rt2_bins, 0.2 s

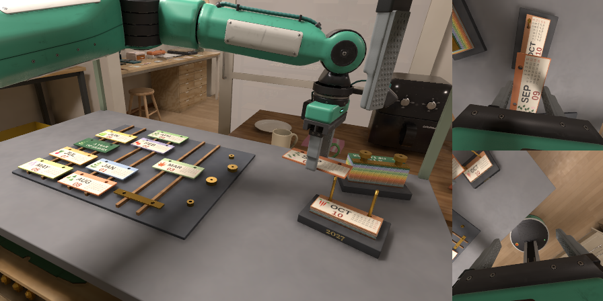R 498 -60 334, 0 0 -100, 0 -100 0, 110. L 698 198 136, -1 0 -100, -93 -37 1, 57. Base. Camera 269 -131 387, 48 77 -43, 86 -51 4

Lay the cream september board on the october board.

0 128 128 128 128 128 128 0 140 94 127 128 128 126 148 128 128 128
